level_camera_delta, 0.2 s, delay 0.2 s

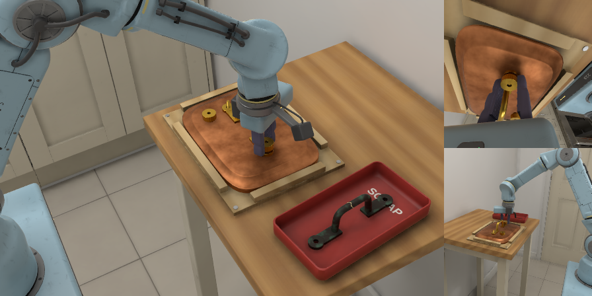R 10 662 734, 0 100 0, -56 0 -83, 24. Camera 709, -6 67 74, 100 8 0

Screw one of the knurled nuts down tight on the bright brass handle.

R497500509500599500491
